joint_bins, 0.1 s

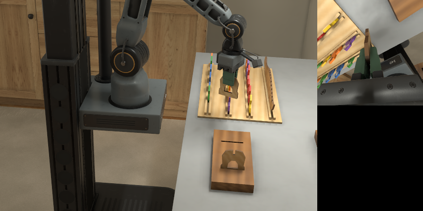R joints 12 4 120 0 57 16, 407 -76 172, 0 1 -100, -47 -88 -1, 6. Torso joints 397. Base. Camera 299 -1675 888, -7 89 -46, 100 9 2

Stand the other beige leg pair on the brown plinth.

139 134 126 127 124 104 0 128 128 128 128
